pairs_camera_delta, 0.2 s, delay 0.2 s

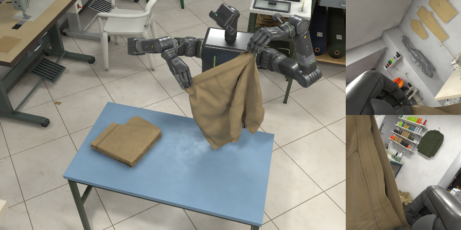R 74 -140 1757, 36 86 37, 33 25 -91, 0, tips 16 39 124, 22 52 126, 3 47 125, -12 47 122, -28 86 110. L 331 -274 1598, -62 74 27, 64 27 72, 0, tips 18 -49 121, 21 -62 126, 4 -53 125, -12 -51 122, -28 -53 109. Base. Camera 1565, -1 -72 -70

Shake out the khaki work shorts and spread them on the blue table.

R: position x=-20 y=-31 z=-15 rotation rx=-4.3 ry=+6.3 rz=+11.8 thumb thumb_x=+6 thumb_y=+42 thumb_z=-26 index index_x=-4 index_y=-28 index_z=-15 middle middle_x=+3 middle_y=-13 middle_z=-8 ring ring_x=+0 ring_y=+1 ring_z=+0 little little_x=+0 little_y=+1 little_z=-1 | L: position x=+7 y=+17 z=+4 rotation rx=+1.2 ry=-8.1 rz=-9.6 grip=+1 thumb thumb_x=+3 thumb_y=-31 thumb_z=-21 index index_x=-1 index_y=+29 index_z=-13 middle middle_x=+1 middle_y=+10 middle_z=-6 ring ring_x=+0 ring_y=+0 ring_z=+0 little little_x=+0 little_y=+0 little_z=+0
